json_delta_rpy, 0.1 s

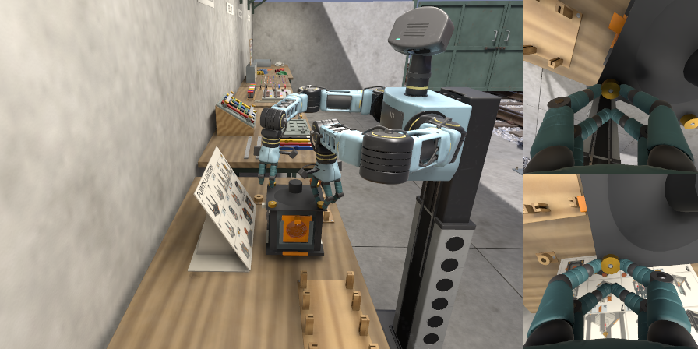R 503 -16 195, 9 -1 -100, 11 99 -1, 18, tips 18 -17 130, 19 17 131, -19 6 127, -19 -6 127. L 320 126 195, -8 -4 -100, 42 -91 0, 18, tips 19 17 130, 19 -17 131, -19 -6 127, -19 6 127. Base. Camera 492 1059 676, 2 -92 -39, -100 -2 0

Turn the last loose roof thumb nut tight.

{"right": {"position": {"x": -0.1, "y": -0.1, "z": -0.4}, "rotation": {"roll": 0.0, "pitch": 0.0, "yaw": 0.2}, "grip": 0.03, "thumb": {"thumb_x": 0.0, "thumb_y": -1.6, "thumb_z": 0.5}, "index": {"index_x": 0.5, "index_y": 3.2, "index_z": 1.5}}, "left": {"position": {"x": 0.3, "y": 0.5, "z": -0.1}, "rotation": {"roll": 0.0, "pitch": 0.0, "yaw": 0.2}, "grip": 0.03, "thumb": {"thumb_x": 0.1, "thumb_y": 3.8, "thumb_z": 1.9}, "index": {"index_x": 0.0, "index_y": -5.5, "index_z": 3.0}, "middle": {"middle_x": 0.0, "middle_y": -1.9, "middle_z": 1.7}, "ring": {"ring_x": 0.0, "ring_y": 1.9, "ring_z": 1.6}}}
